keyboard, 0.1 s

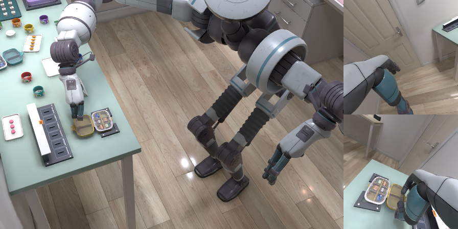R -312 1211 1075, 2 100 -3, 19 -3 -98, 13, tips 24 35 133, 26 82 135, 8 54 93. L 379 979 693, 0 100 0, 79 0 62, 119, tips 21 14 152, 30 -130 154, 6 -130 154. Base. Camera 2066, 3 74 67, 100 -4 0

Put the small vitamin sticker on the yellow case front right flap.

R> a22 r3 s3 k1 q2 j2 x1
